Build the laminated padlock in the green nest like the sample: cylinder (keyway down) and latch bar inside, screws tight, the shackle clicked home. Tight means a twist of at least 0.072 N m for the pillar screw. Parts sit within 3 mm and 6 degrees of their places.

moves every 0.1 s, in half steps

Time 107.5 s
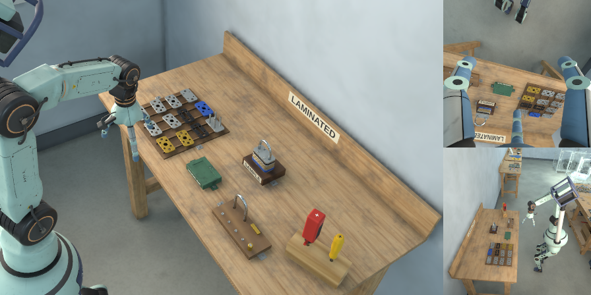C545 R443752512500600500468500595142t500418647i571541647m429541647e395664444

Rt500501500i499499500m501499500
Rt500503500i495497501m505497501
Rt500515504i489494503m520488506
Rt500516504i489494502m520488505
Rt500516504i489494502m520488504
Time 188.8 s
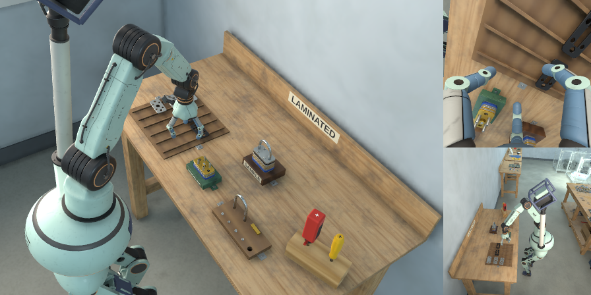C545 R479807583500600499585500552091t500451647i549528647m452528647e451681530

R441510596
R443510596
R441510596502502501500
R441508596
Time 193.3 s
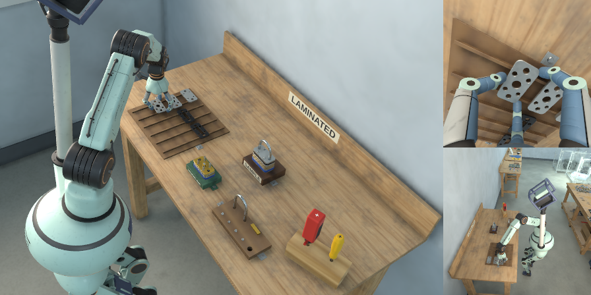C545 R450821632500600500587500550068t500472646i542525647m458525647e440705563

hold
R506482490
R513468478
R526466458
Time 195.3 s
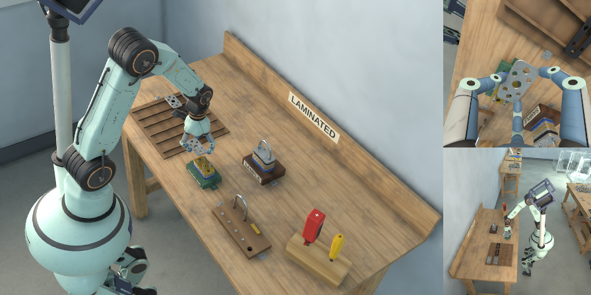C545 R492802556499600501584500554068t500472646i542525647m459525647e451675514

R543498427498498499500
R533512444
R523522463
R512518482
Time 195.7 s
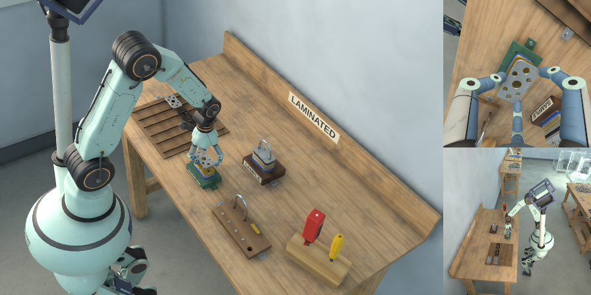C545 R500805542500600500584500554068t500472646i542525647m459525647e454675511

hold
hold
hold
R501504502
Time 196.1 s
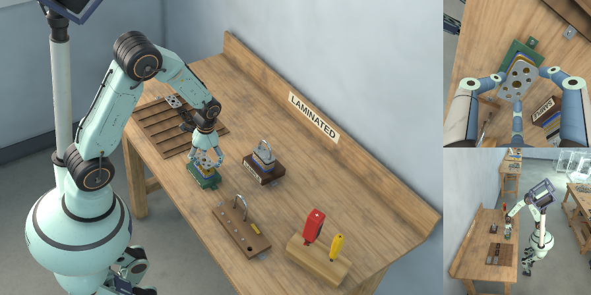C545 R500805542500600500584500554068t500472646i542525647m459525647e454675511

R500510500
R500512500
R500512500
R500518500
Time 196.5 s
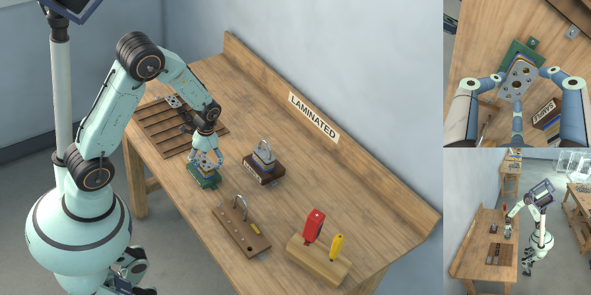C545 R500808542500600500584500554068t500472646i542525647m459525647e456676512

R500522500
R500514500
hold
hold
Rt500494500i507504500m493504500
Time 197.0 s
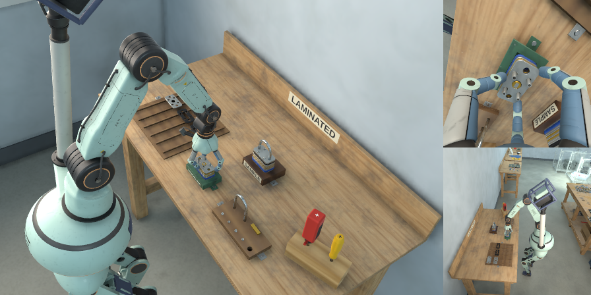C545 R500810542500600500584500554068t500472646i542525647m459525647e458677513

hold
Rt500494500
R500502500t500495501i505503500m495503500
Ri502501500m498501500
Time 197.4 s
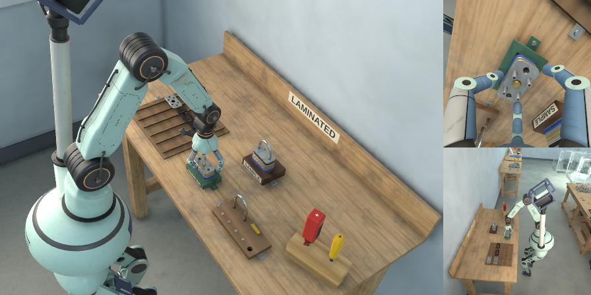C545 R500810542500600500584500554082t500465646i549528647m452529647e458677513

Ri500500499m499500500
Rt500499500m500499500
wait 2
R498476507
R493456520
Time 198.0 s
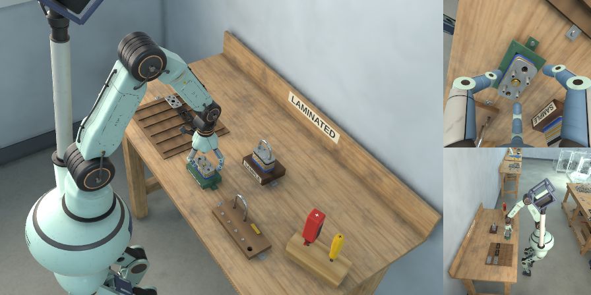C545 R500807543500600500584500554084t500463647i548528646m451529647e457677512

R480462551
R470482580
R464498597
R461506603
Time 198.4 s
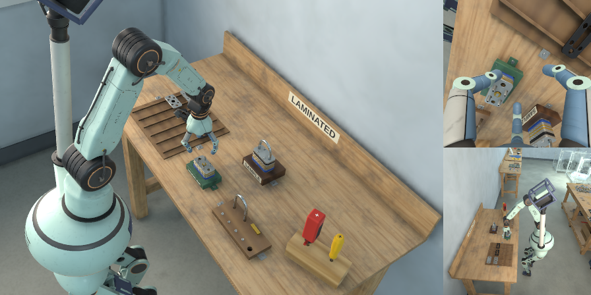C545 R493804561500600499584500554084t500463647i548528646m451529647e453676517

R460510606
R461510603
R460510606502500501500
R462510605
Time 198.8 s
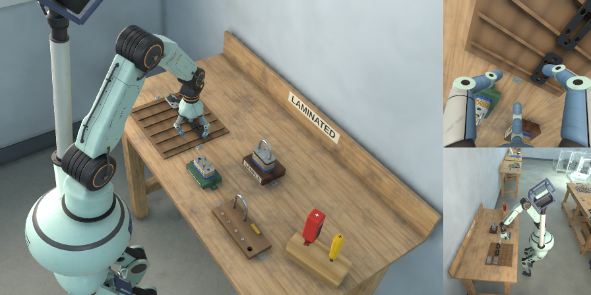C545 R485806584500600499584500554084t500463647i548528646m451529647e453682529

R461510603
R462510605
R462510605
R462510605
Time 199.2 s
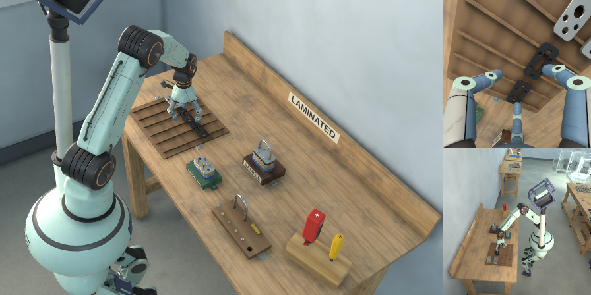C545 R477808607500600499584500554084t500463647i548528646m451529647e451690543

R461510603
R459510604
R460510606
R463514601
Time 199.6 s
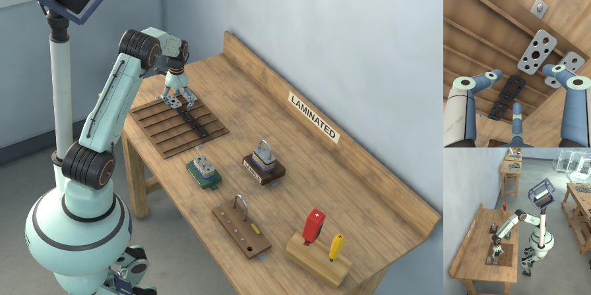C545 R469810630500600499584500554084t500463647i548528646m451529647e448701557

R470520582
R480526557
R489518530
hold
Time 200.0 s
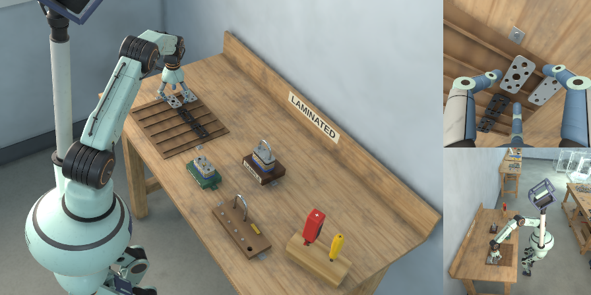C545 R465815640500600499584500554084t500463647i548528646m451529647e445712566

hold
hold
hold
R500516500
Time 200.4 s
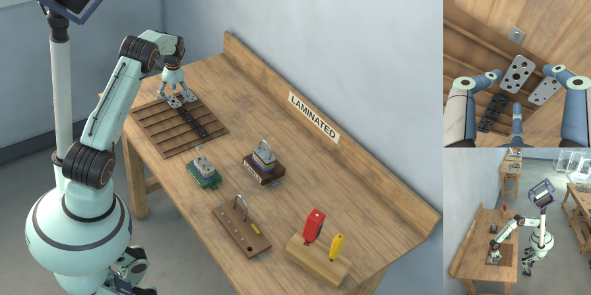C545 R465815640500600500584500554084t500463647i548528646m451529647e445712565

R500528500
R500530500
R500524500
R499514498
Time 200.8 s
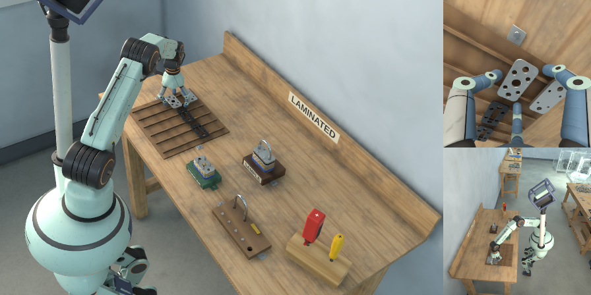C545 R465820640500600500584500554084t500463647i548528646m451529647e446715567

R500504500
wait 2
Rt500506500i494496500m507496500
hold
Rt500506500i494496500m507496500
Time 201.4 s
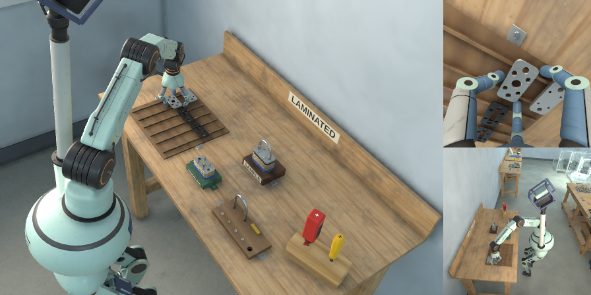C545 R465821640500600500584500554075t500467647i545526646m455526647e446715567

Rt500505500i496498500m504497500
Rt500503500
Rt500504500i496498501m504497500
Rt500505499i496497501m505496500
Rt500506498m506496499
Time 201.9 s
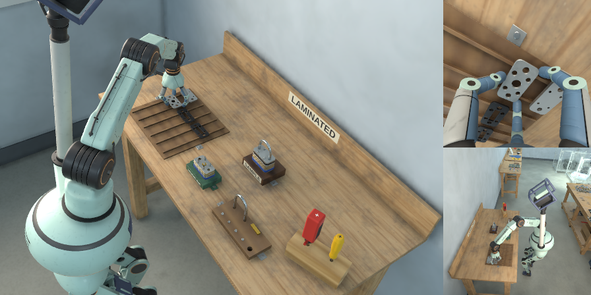C545 R465821640500600500584500554069t500470647i542525647m458524647e446715567

Rt500507498i495495500
Rt500508497m506495499
Rt500509497
hold
R502498499
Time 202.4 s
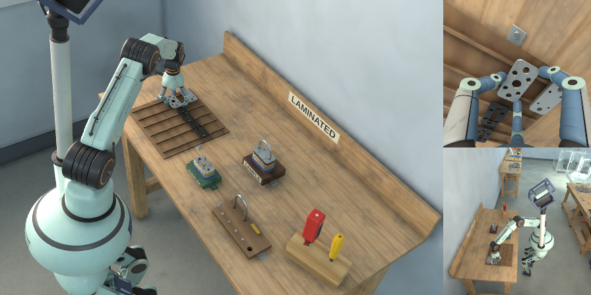C545 R465821640500600500584500554068t500471647i542525647m459525647e446715567

R503480495
R505460486
R512454466
R521460445
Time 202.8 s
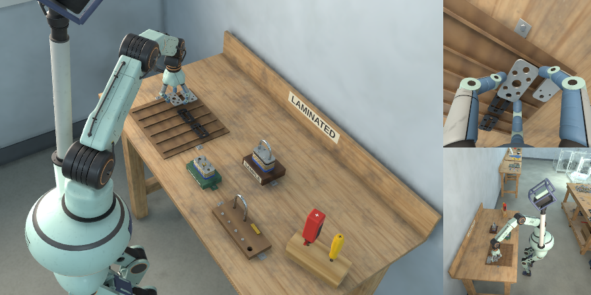C545 R467813635500600500584500554068t500471647i542525647m459525647e446709563

R528470426
R533478413
R537484405
R536488401
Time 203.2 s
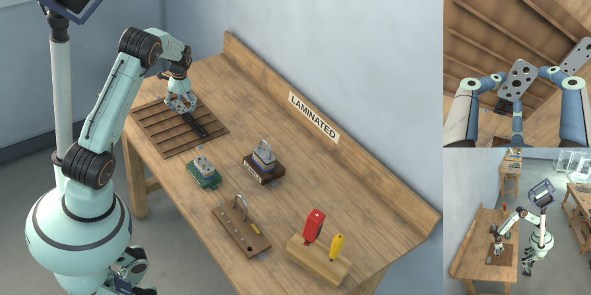C545 R474809616500600500584500554068t500471647i542525647m459525647e449696551

R537490399
R538488401
R538488401
R538490401
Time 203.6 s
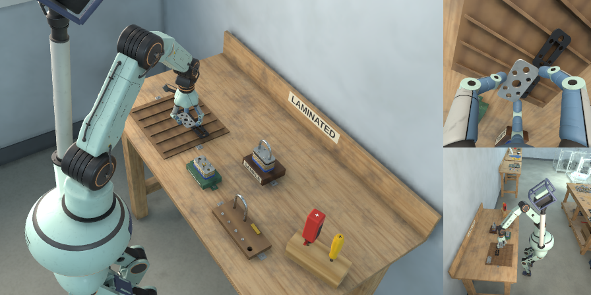C545 R482806594500600501584500554068t500471647i542525647m459525647e452686538

R537490399
R537488399
R537488399
R536490401
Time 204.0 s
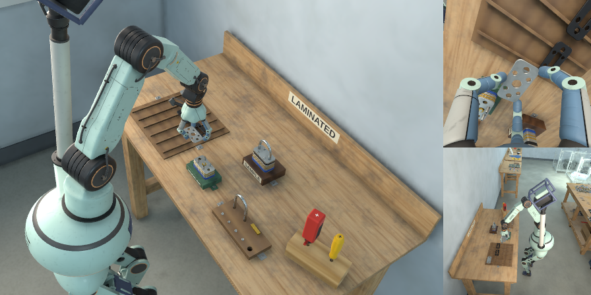C545 R490804572500600501584500554068t500471647i542525647m459525647e453679525

R538490401
R536490403
R536492408
R533496415498498499500
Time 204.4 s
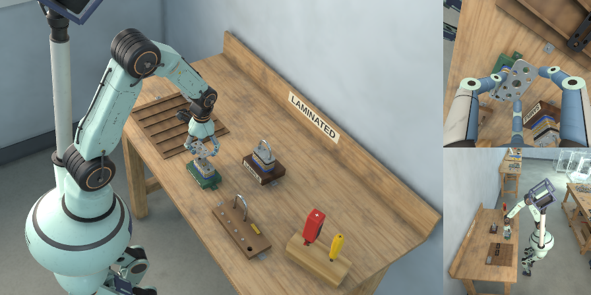C545 R496802553500600501584500554068t500471647i542525647m459525647e453675514

R525506431
R518514452
R510512477
hold
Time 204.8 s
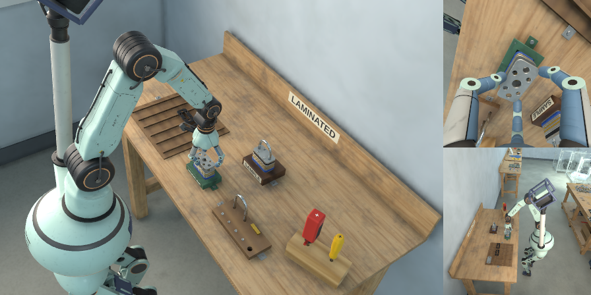C545 R500805542500600500583500555068t500471647i542525647m459525647e454675510

R500500500
hold
hold
R500506500
R500514500500502500500
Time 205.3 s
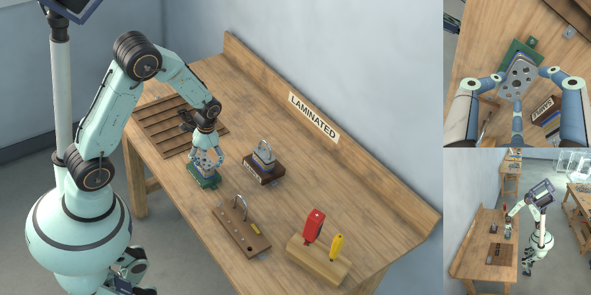C545 R500805542500600500583500555068t500471647i542525647m459525647e455675511

R500522500
R500524500
hold
R500504500
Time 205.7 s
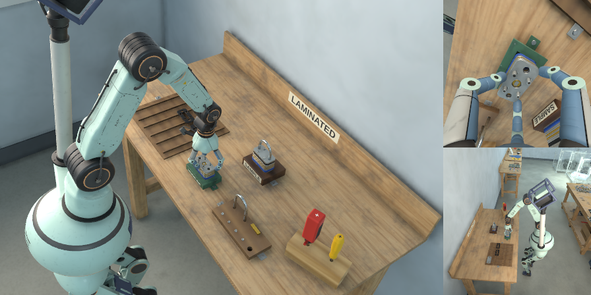C545 R500809542500600500584500554068t500471647i542525647m459525647e457677512

hold
hold
Rt500494500i506503500m493504500
Rt500495499i507504500
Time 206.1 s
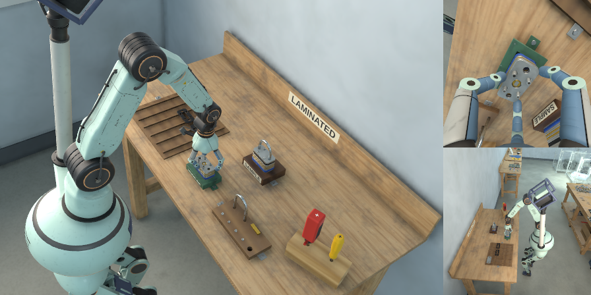C545 R500809542500600500584500554072t500469647i544525648m457526647e457677512

hold
Rt500494500i504503500m495503500
Ri501501500m498501500
Ri500500499m499500500
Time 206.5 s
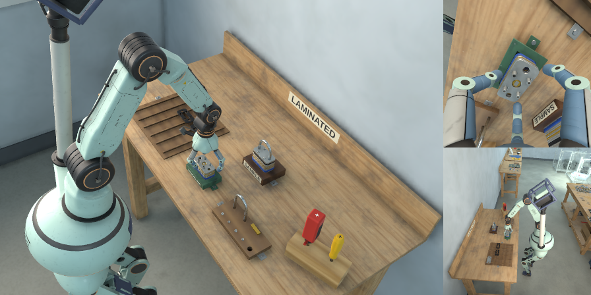C545 R500809542500600500584500554085t500462646i549529647m451529647e457677512

hold
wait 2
R499480504
R498460515
R495458536
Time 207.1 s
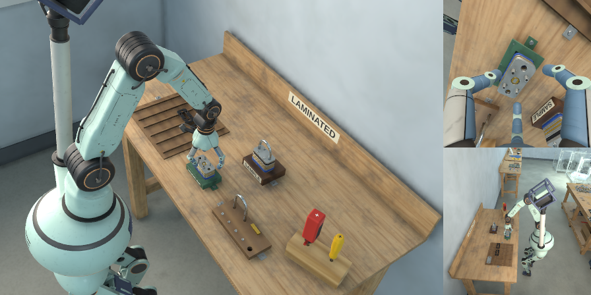C545 R500805543500600500584500554085t500462646i548528647m451529647e455675511

R491470560500498500500
R490490581
R490508594
R489520598502498501500
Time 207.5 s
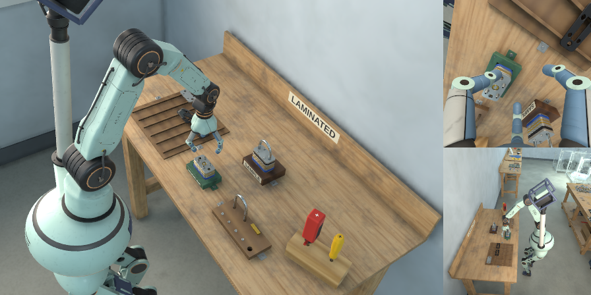C545 R498802560500600499584500555085t500462646i548528647m451529647e454677518

R487524599
R487526601
R487526601500498500500
R489526592
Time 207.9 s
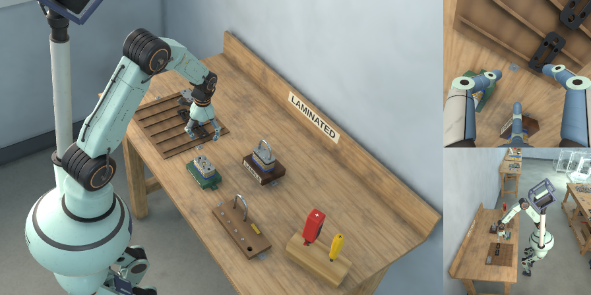C545 R496807578500600500583500556085t500462646i548528647m451529647e458685531

R489528584502498499500
R491530567
R494528547
R498518525
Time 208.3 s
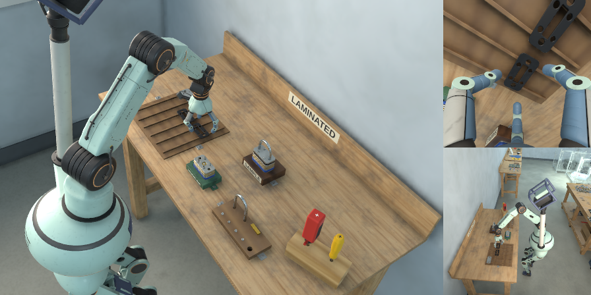C545 R494814596500600499582500557085t500462646i548528647m451529647e460693541

hold
hold
hold
hold
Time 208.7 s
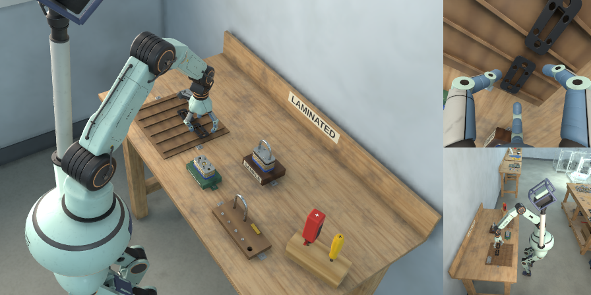C545 R494815597500600500582500557085t500462646i548528647m451529647e460694542

R500514500
R500528500
R500530500
R500524500
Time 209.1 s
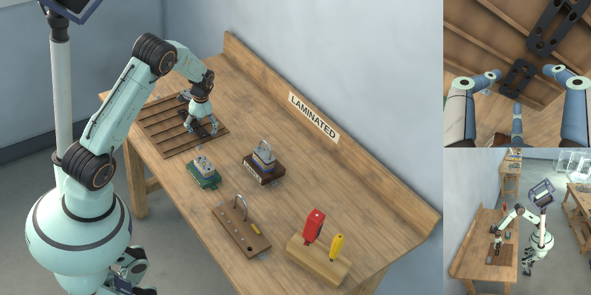C545 R494819597500600500582500557085t500462646i548528647m451529647e461696543

R500512500500498500500
hold
R500500500500500500500
hold
Rt500505501i493496500m507496500
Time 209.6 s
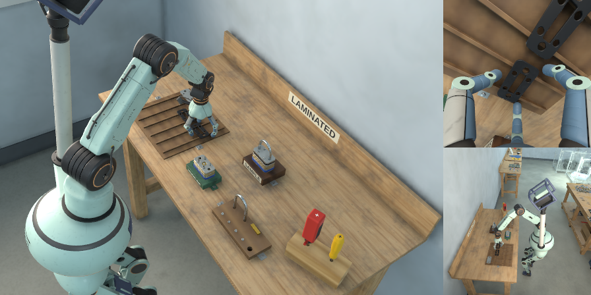C545 R494821597500600500582500557084t500462646i548528647m451529647e461697544

hold
Rt500506500i494496500m507496500
Rt500506499i496498500m504497500
hold
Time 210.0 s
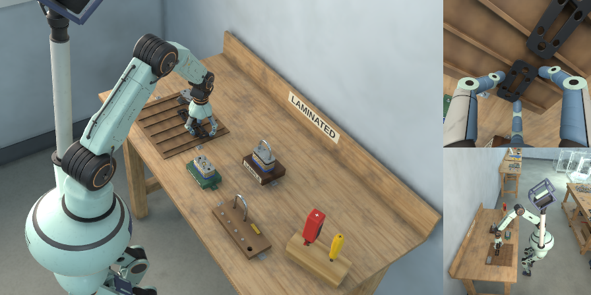C545 R494821597500600500582500557070t500469647i542525647m458525647e461697544

Rt500504500i498499500m502498500
Rt500506500i497497500m503497500
Rt500507499i496496500m505496499
Rt500508498i495495500m506496499
Rt500508497i495494499m506495499
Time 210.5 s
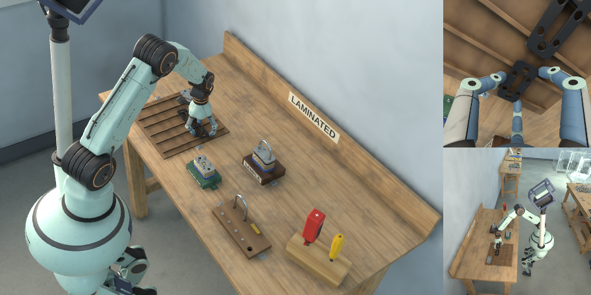C545 R494821597500600500582500557068t500471647i541525647m459525647e461697544

Rt500509496
Ri496493499m505494499
hold
R502496499
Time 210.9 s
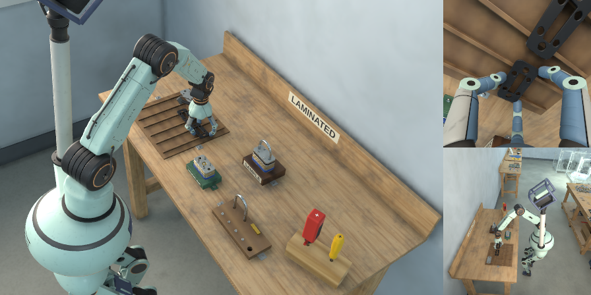C545 R494821597500600500582500557068t500471646i542524647m459525646e462697544

R501478496
R501460487
R503452466
R506454445
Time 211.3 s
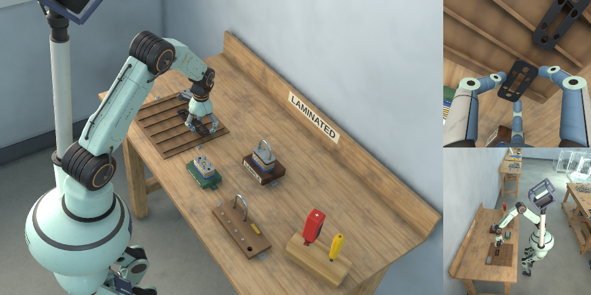C545 R495813592500600500582500557068t500471646i542524647m459525646e460692539

R509460425500502500500
R510468413
R512472404498502501500
R512476397498502501500
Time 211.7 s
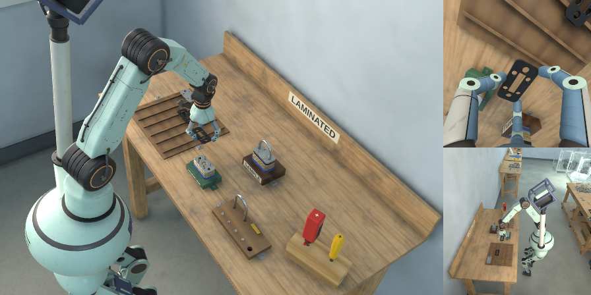C545 R497806573500600500583500556068t500471646i542524647m459525646e457683527

R513478393
R512478397498502501500
R511482402498502501500
R512492412498502501500
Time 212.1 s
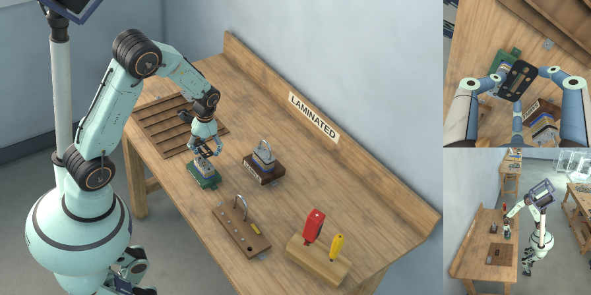C545 R499802551500600500583500555068t500471646i542524647m459525646e454676514

R509508433
R506520453
R502516477
hold
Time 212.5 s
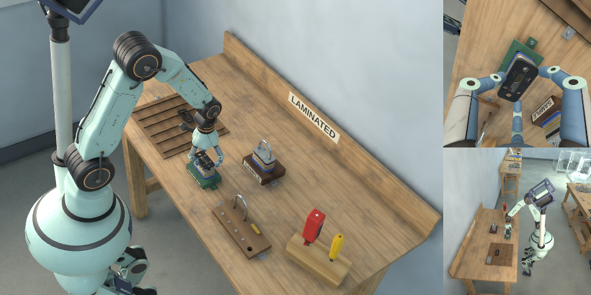C545 R500805542500600500584500555068t500471646i542524647m459525646e454675510

R500500500
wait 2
R500504500500502500500
R500510500499504498500
R502512499
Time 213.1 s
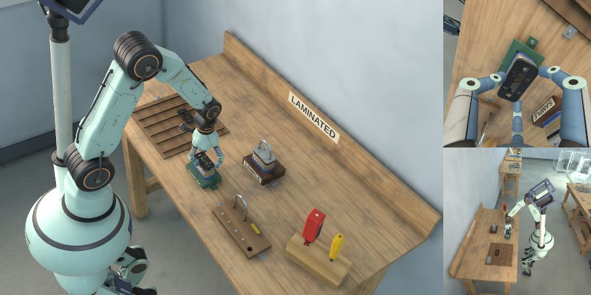C545 R500806542500600500584500554068t500471646i542524647m459525646e455675511

R500512500
R500512500
R500510500
hold
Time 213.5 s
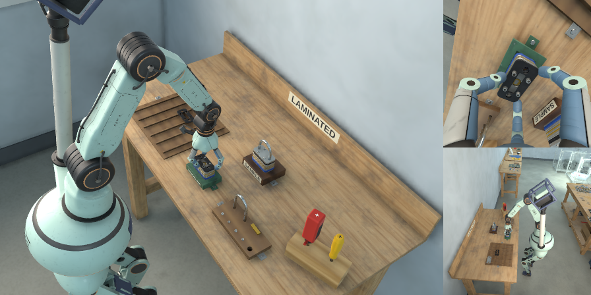C545 R500808542500600499585500553068t500471646i542524647m459525646e456676512

hold
R500500500
hold
Rt500494500i507504500m493504500
hold
Rt500494500
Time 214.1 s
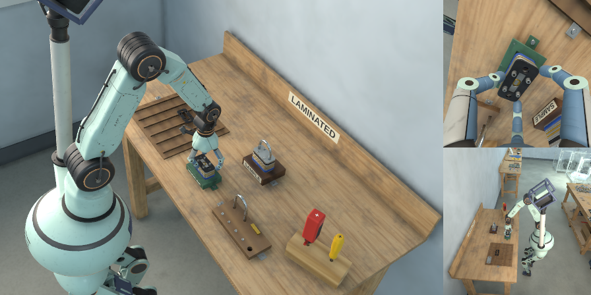C545 R500808542500600499585500553076t500467646i546526647m455527647e456676512

Rt500495500i505503500m495503500
Rt500497500i502501500m498501500
Ri500501500m499500500
Ri499500500
Rm500499500
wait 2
